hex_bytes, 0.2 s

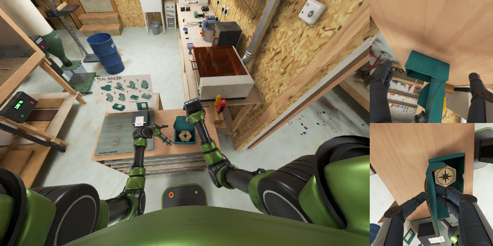R 24 710 471, -10 99 1, -9 0 -100, 15, tips 0 -16 145, 12 15 146, -12 16 146. L -118 822 408, 71 71 7, -27 17 95, 126, tips 0 84 141, 12 -82 142, -12 -82 142. Base. Camera 1761, 0 85 53, 100 0 0

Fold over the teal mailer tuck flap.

7ED7FA7337CE947844DD08008008008008008008008008008038007FC800800800000800800800800800800800800800800800800
